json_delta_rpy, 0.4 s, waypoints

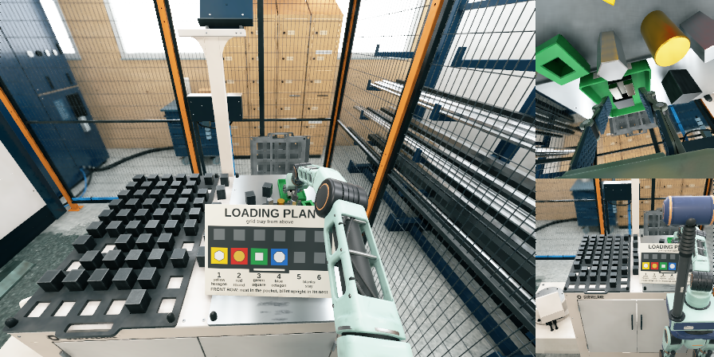R 888 -38 67, 63 1 -77, -2 100 -1, 57. Base. Camera 9 131 708, 84 -4 -54, -5 -100 0

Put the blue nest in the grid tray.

{"arm": {"position": {"x": -21.7, "y": -16.4, "z": 32.6}, "rotation": {"roll": -0.2, "pitch": 0.6, "yaw": -0.5}, "grip": 0.42}, "base": {"forward": 0.0, "left": 0.2, "turn_left": 0.0}}
